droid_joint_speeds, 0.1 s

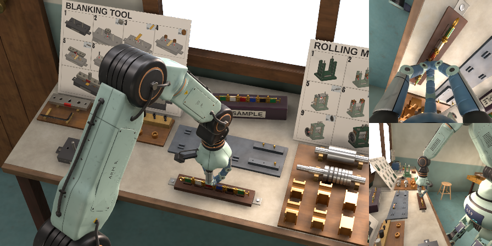R joints 30 28 112 9 32 -29, 374 -227 854, 0 0 -100, 99 -14 0, 0, tips 0 -6 147, 5 2 147, -5 3 147. Torso joints 255. Camera -641 -396 2171, 67 16 -73, 18 -98 -5

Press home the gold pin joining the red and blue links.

[0.00, 0.02, 0.01, 0.01, -0.04, -0.01, 1.00, 0.000, 0.000, 0.000, 0.000, 0.000, 0.000, 0.000, 0.000, 0.000, 0.000]
